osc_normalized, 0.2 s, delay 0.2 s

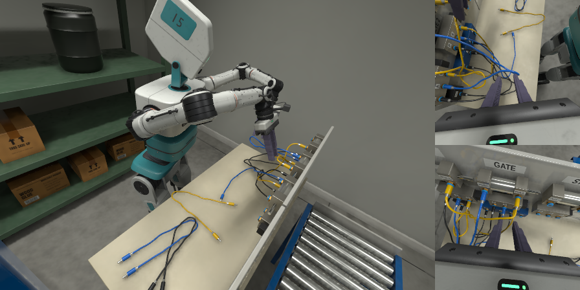R 549 -48 268, 46 -11 -88, -24 -97 0, 28. L 455 153 223, 0 -43 -90, -100 0 0, 34. Base. Camera 502 -760 764, -22 78 -59, 92 36 14

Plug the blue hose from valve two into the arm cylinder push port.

[-0.159, -0.236, -0.005, -0.006, 0.018, 0.168, -0.07, -0.066, -0.283, -0.079, 0.000, 0.000, 0.000, 0.47, 0.000, 0.000, 0.000]
